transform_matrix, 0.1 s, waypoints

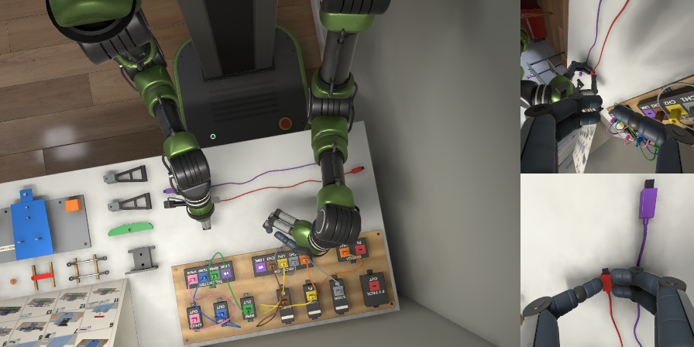R 409 -151 1, 1 0 -100, -100 2 -1, 10, tips 0 -14 130, 12 12 131, -12 13 131. L 502 5 116, -26 -67 -69, 72 34 -60, 14, tips 0 16 130, 12 -15 131, -12 -15 131. Base. Camera 461 -22 1401, -7 2 -100, 18 98 0
right matrix: -0.022 -1.000 0.006 0.409 -1.000 0.022 0.002 -0.151 -0.003 -0.006 -1.000 0.001; gripper: 0.010; thumb: 0.000 -0.014 0.130; index: 0.012 0.012 0.131; middle: -0.012 0.013 0.131
left matrix: -0.645 0.719 -0.258 0.502 0.654 0.344 -0.674 0.005 -0.396 -0.604 -0.692 0.116; gripper: 0.014; thumb: 0.000 0.016 0.130; index: 0.012 -0.015 0.131; middle: -0.012 -0.015 0.131
base: 0.000 0.000 0.000

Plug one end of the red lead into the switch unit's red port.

right matrix: -0.022 -1.000 0.001 0.409 -1.000 0.022 0.002 -0.151 -0.002 -0.001 -1.000 -0.002; gripper: 0.000; thumb: 0.000 -0.010 0.126; index: 0.012 0.009 0.128; middle: -0.012 0.010 0.128
left matrix: -0.645 0.719 -0.259 0.503 0.654 0.344 -0.674 0.004 -0.396 -0.604 -0.692 0.117; gripper: 0.013; index: 0.012 -0.015 0.130; middle: -0.012 -0.014 0.130
base: 0.000 0.001 0.000
